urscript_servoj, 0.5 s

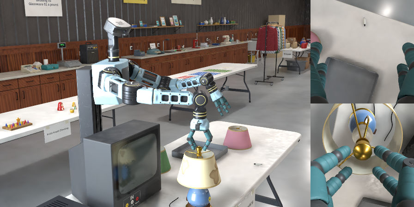R joints 80 58 -82 62 -94 86 11, 545 -462 306, 0 0 -100, -99 12 0, 33, tips 19 -24 131, 19 25 131, -19 24 131, -19 -25 131. L joints 61 16 -46 64 -144 75 -68, 699 131 330, 52 -9 -85, -16 -99 0, 112, tips 19 66 131, 19 -66 131, -19 -66 131, -19 66 131. Torso joints 826. Base. Camera 544 -2034 857, -12 97 -22, 99 12 -2
servoj([1.3936, 1.0158, -1.4360, 1.0869, -1.6426, 1.5093, 0.1888]) # right
rq_move(180) # right
set_thumb([0.019, -0.024, 0.131]) # right
set_index([0.019, 0.025, 0.131]) # right
set_middle([-0.019, 0.024, 0.131]) # right
set_ring([-0.019, -0.025, 0.131]) # right
servoj([1.0561, 0.2719, -0.7981, 1.1232, -2.5175, 1.3078, -1.1847]) # left
rq_move(0) # left
set_thumb([0.019, 0.066, 0.131]) # left
set_index([0.019, -0.066, 0.131]) # left
set_middle([-0.019, -0.066, 0.131]) # left
set_ring([-0.019, 0.066, 0.131]) # left
set_torso([0.826])
set_base([0.000, 0.000, 0.0000])

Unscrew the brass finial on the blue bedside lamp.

servoj([1.4331, 0.9255, -1.4752, 0.8870, -1.6215, 1.5106, 1.4441]) # right
servoj([1.0574, 0.2725, -0.7975, 1.1256, -2.5167, 1.3110, -1.1843]) # left
set_torso([0.825])
set_base([0.000, 0.000, 0.0004])
